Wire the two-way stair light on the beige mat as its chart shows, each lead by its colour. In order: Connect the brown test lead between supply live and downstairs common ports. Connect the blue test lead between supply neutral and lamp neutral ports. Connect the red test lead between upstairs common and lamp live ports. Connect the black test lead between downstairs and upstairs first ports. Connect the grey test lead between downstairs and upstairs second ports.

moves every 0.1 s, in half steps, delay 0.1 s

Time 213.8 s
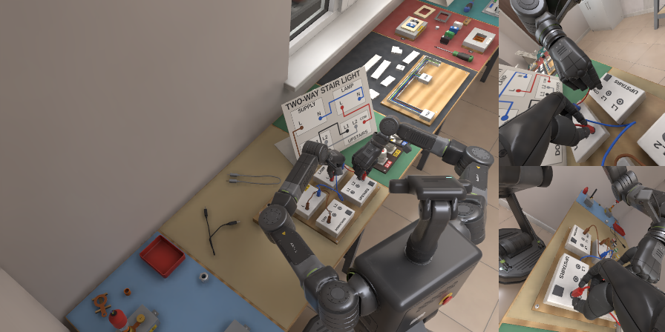C551 R601826498500600500421500439012t515528624i515565625m506543573r490540564l479539559e681782473 L571824498500600501421501439000t515462625i516446626m507455565r490458557l478458552e513782418

R501476498m500500503
R500462500
R500470500
Rm500500499
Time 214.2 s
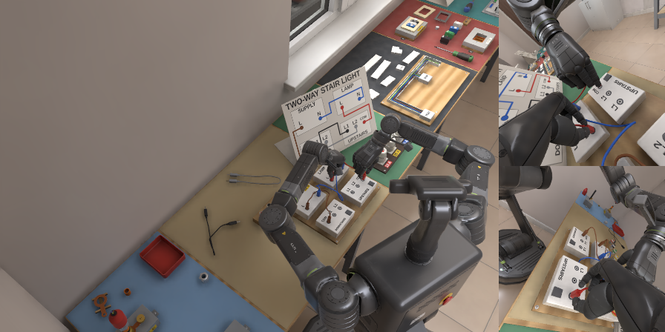C551 R601823497500600500421500439010t515529624i515565625m506544576r490540566l479539559e681781473 L571824498500600501421501439000t515462625i516446626m507455565r490458557l478458552e513782418

hold
Rm500500498
hold
hold
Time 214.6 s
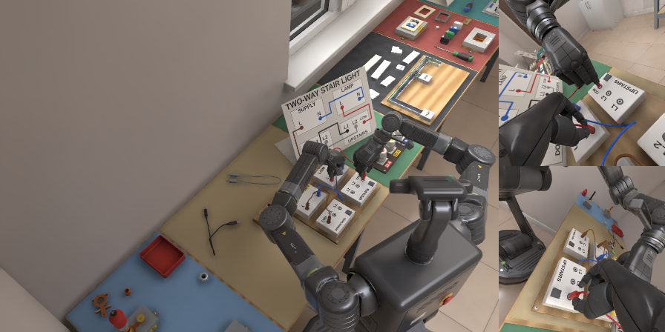C551 R601821497500600500421500439010t515529624i515564625m506544575r490540566l479539559e681781473 L571824498500600501421501439000t514462625i516446626m507455565r490458557l478458552e513782418

hold
R497500503
hold
hold
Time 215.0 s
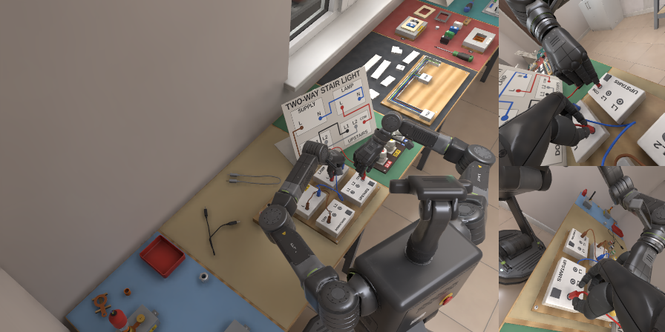C551 R601821497500600500421500439010t515529624i515564625m506544574r490540566l479539559e681781473 L571824498500600501421501439000t514462625i516446626m507455565r490458557l478458552e513782418

hold
R498498501t500504500i500497500
R498496501t500505500i500496500
Ri500496500
Rt500504500i501496500
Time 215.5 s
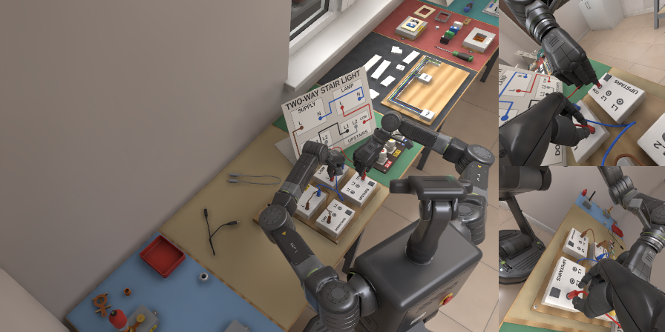C551 R601821498500600500421500439007t515532624i515562625m506544574r490540566l479539559e681781473 L571824498500600501421501439000t514462625i516446626m507455565r490458557l478458552e513782418

Rt500504500i501496500
Rt500504500i501496500
R498502499t500504500i500496500
Rt500504500i500496500
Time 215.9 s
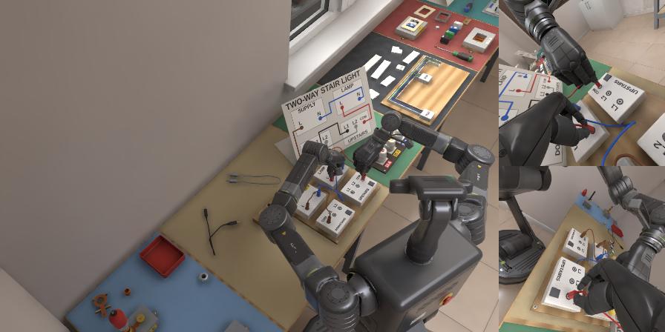C551 R601821498500600500421500439000t515536624i516558625m506544574r490540566l479539559e681780473 L571824498500600501421501439000t514462625i516446626m507455565r490458557l478458552e513782418

Rt499500500i500495500
Rt500504499i500496499
R498502501t501509497i502491497m500500497r500500498l500501498
Rt501510497r500500497l500500497
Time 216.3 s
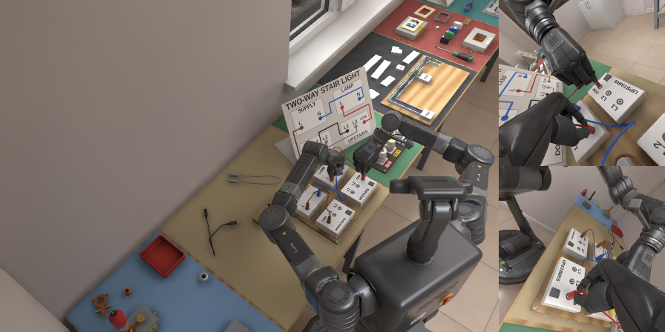C551 R601821498500600500421500439000t515537625i516555626m506544574r490540566l479539559e681781473 L571824498500600501421501439000t514462625i516446626m507455565r490458557l478458552e513782418

R498506501m500500497
R498510501i501492497m500500497r500500497l501500498
R499514502m500500497r500500497l501501498
R499520502m500500497l501501498
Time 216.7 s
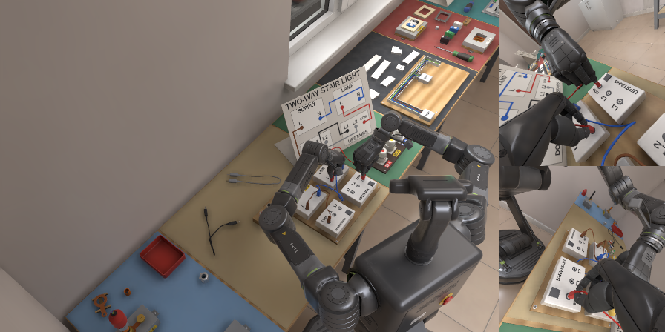C551 R601821498500600500421500439000t515538624i517555626m506544571r490540562l479539556e681781473 L571824498500600501421501439000t514462625i516446626m507455565r490458557l478458552e513782418

R500524500m500500497r500500497l500500498
R500526500
R500530500m500500497r499501498l500501498
R501532502 L496526499
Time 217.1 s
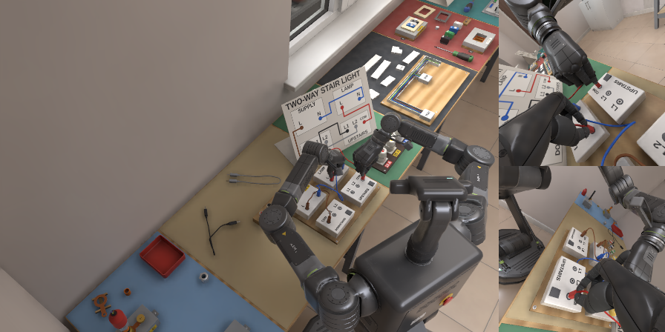C551 R601823498499600501421500439000t514538624i517554625m506544567r491540559l479540554e681781473 L571824498500600501421501439000t514462625i516446626m507455565r490458557l478458552e513782418

R501532502
Rm500501499r500501499l500501499
hold
hold
R499512502 L496512499
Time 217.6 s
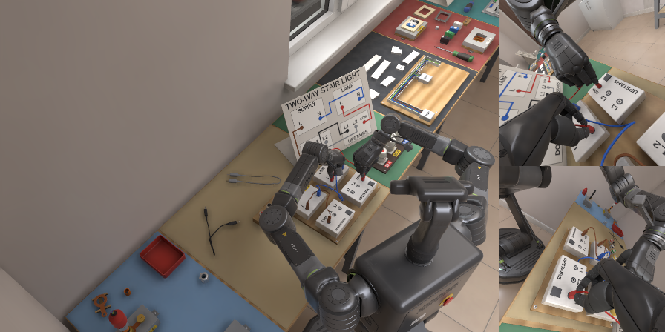C551 R601824498499600501421500439000t514537624i517554625m506545565r490542558l478541552e681782473 L571824498500600501421501439000t514462625i516446626m507455565r490458557l478458552e513782418

R499502502 L496502499
R499498502 L496496499
R498494499 L496494499
L497494497
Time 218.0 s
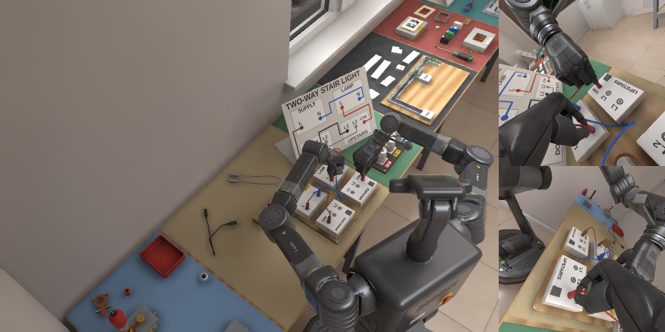C551 R601823498500600500421500439000t515538624i517555626m506545565r490542557l478542552e681782473 L571823498500600500421500439000t515462625i516445626m507455565r490458557l478458552e513782418

L499494498
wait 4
L499494498
hold
hold
Rt501508498i501494498l500500501 Lt501492497i501507497l500500501
Rt501501499i500500499m500498503r500500503l501498502 Lt500499499i500501499m500502503r500501502l500500502
Rt500494500i499507500m500499504r500499504l500499503 Lt500506499i499493499m500501504r500502507l500501504
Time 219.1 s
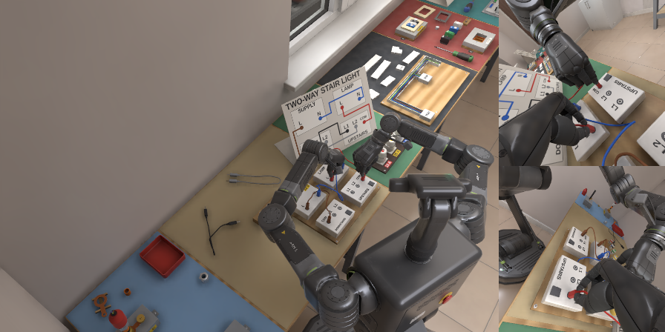C551 R601823498500600500421500439000t515538625i517555626m506545565r490542557l478542552e681781473 L571823498500600500421500439000t515461625i516445626m507455565r490458557l478458552e512782418

Rt500492500i498509500m500499508r500498507l501498506 Lt500509500i499491500m500501508r500501505l501502506
Rt500492500i498509500 Lt500509500i499490500
R501498498t500495500i499505500m500500505r500499505l500499504 Lt500505500i499495500m500500505r500500502
Rt500498500r500500502l500500502 Ll500500502
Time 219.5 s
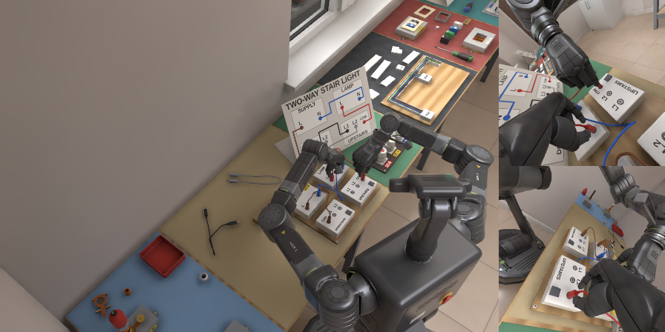C551 R601823498500600500421500439007t515531625i515563625m507543572r490540564l479539558e681781473 L571822498500600500421500439007t515469624i515437625m507457572r490459563l479460558e512781418

Lr500500502
R503486490 L503486490r500500502e494488498
R510464480 L506462479
R507430471505502504500 L497426468500496500500
